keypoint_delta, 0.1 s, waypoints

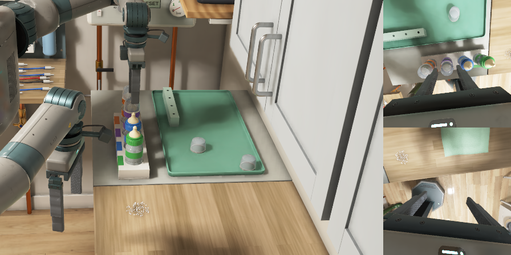R -213 869 1095, 0 100 0, -12 0 -99, 128. L -111 878 1678, 0 100 0, 18 0 -98, 61. Base. Camera 1052, 4 51 86, 100 -8 0

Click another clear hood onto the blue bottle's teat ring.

R500500500 L546498494503500500503500500 B500500500
